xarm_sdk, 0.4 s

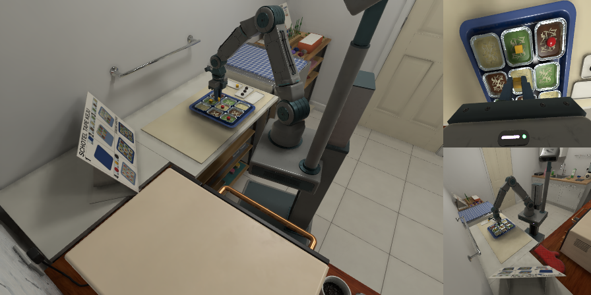R 489 -182 90, 0 -1 -100, -30 -95 1, 17. Base. Camera 26 967 872, 25 -68 -69, -93 -38 3
arm.set_servo_cartesian([488.6, -182.4, 90.4, 179.6, -0.1, -17.7])
arm.set_gripper_position(134)
base.move(0.0, 0.0, 0.0)

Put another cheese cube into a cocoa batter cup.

arm.set_servo_cartesian([475.6, -115.6, 88.6, 179.8, 0.4, -12.8])
arm.set_gripper_position(111)
base.move(-0.1, 0.0, 0.0)
